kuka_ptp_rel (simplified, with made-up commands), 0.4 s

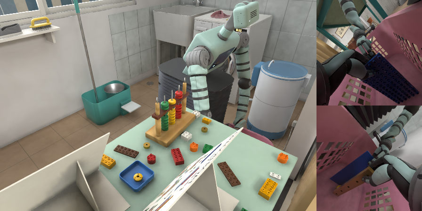R joints 50 25 -81 31 -27 57 6, 381 -120 216, 6 37 -93, -12 93 36, 7, tips 13 28 104, 19 47 105, 5 48 105. L joints 50 10 -83 36 11 29 7, 375 -48 222, 8 -37 -93, -28 88 -38, 2, tips 13 -31 104, 19 -45 105, 5 -46 105. Torso joints 19. Base. Camera 803 -1154 1320, -60 58 -55, 71 70 -3

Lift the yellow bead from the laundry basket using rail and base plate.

R: PTP_REL {A1 -0.23, A2 2.68, A3 0.09, A4 5.61, A5 0.33, A6 -3.36, A7 2.13}
R: GRIP(0.0)
L: PTP_REL {A1 -0.27, A2 1.91, A3 0.79, A4 4.25, A5 0.61, A6 -2.75, A7 0.13}
L: GRIP(0.0)
